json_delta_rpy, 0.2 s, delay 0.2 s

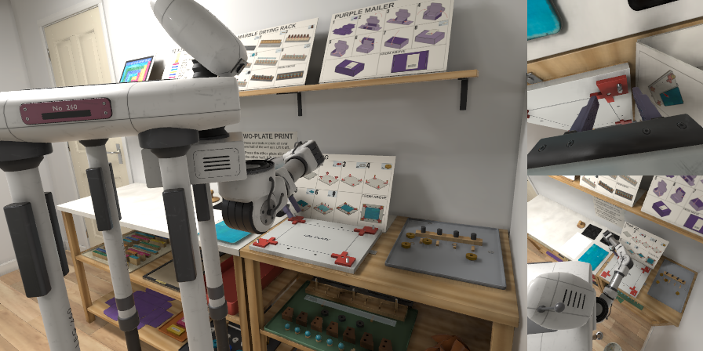R 425 552 850, 44 -33 -84, 60 80 0, 61. Base. Camera 238 -739 1326, 5 97 -23, 99 -7 -7

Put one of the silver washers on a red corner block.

{"arm": {"position": {"x": 34.6, "y": -28.1, "z": 2.3}, "rotation": {"roll": -0.9, "pitch": 2.9, "yaw": 6.7}, "grip": 0.27}}
